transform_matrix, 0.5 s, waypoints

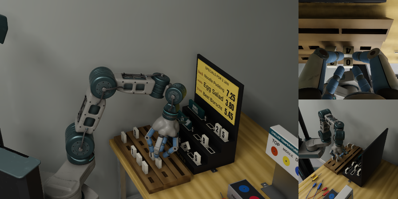R 386 -237 105, -20 16 -97, -97 -17 17, 36, tips 0 -28 157, 27 0 157, 0 27 157, -27 0 157. Base. Camera -805 -851 1101, 76 42 -49, 49 -87 0
matrix: 0.138 -0.970 -0.198 0.386 -0.972 -0.171 0.160 -0.237 -0.189 0.171 -0.967 0.105; gripper: 0.036; thumb: 0.000 -0.028 0.157; index: 0.027 0.000 0.157; middle: 0.000 0.027 0.157; ring: -0.027 0.000 0.157
base: 0.000 0.000 0.000

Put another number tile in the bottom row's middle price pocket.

matrix: 0.134 -0.970 -0.205 0.386 -0.973 -0.169 0.160 -0.237 -0.189 0.178 -0.966 0.075; thumb: 0.000 -0.027 0.157
